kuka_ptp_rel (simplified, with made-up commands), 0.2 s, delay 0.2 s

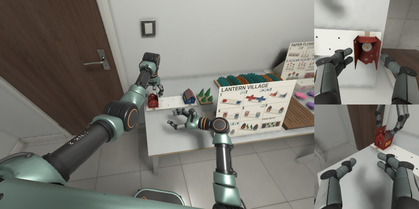R joints 2 -2 105 59 -78 25, 507 -29 103, 35 85 -39, 92 -38 0, 50, tips 0 -34 146, 12 33 146, -12 33 147. L joints 58 -13 44 -7 -102 -65, 662 105 110, 0 0 -100, -26 97 0, 66, tips 0 42 145, 12 -41 147, -12 -41 147. Torso joints 700. Base. Camera 131 9 657, 64 8 -77, 13 -99 0

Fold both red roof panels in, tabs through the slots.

R: GRIP(49.7)
L: PTP_REL {A1 -0.03, A2 0.04, A3 -0.14, A4 0.02, A5 0.17, A6 -0.01}
L: GRIP(61.9)
L: SET_thumb({thumb_x 0.0, thumb_y -4.3, thumb_z 0.0})
L: SET_index({index_x 0.0, index_y 4.4, index_z 0.0})
L: SET_middle({middle_x 0.0, middle_y 4.4, middle_z 0.0})
